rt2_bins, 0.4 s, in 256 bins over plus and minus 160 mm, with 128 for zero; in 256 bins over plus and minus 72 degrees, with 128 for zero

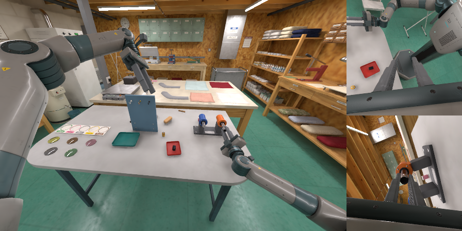R 765 -257 115, 100 2 0, -1 48 -88, 21. L 608 166 422, -50 -50 -71, -86 20 47, 44. Base. Camera 145 9 587, 84 10 -53, 11 -99 0

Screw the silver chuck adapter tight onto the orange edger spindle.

0 128 127 128 150 129 128 255 128 128 128 128 128 128 168 128 128 128
